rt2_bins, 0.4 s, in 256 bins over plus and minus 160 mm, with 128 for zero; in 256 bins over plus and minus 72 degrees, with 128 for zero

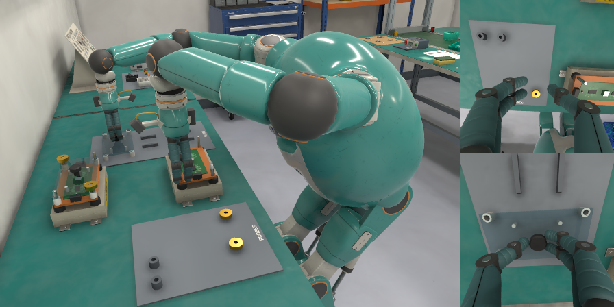R 607 -291 849, 0 2 -100, -3 100 2, 25, tips 0 -22 145, 12 20 147, -12 20 147. L 459 195 951, 0 0 -100, 1 -100 0, 31, tips 0 25 146, 12 -23 147, -12 -24 147. Base. Camera 520 891 1347, -21 -86 -46, -96 26 -5

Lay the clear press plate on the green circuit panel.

0 128 128 128 128 128 128 246 128 138 124 128 120 125 128 120 125 128 128 128 128 128 128 191 128 128 128 128 128 128 128 128 128 128 128 128
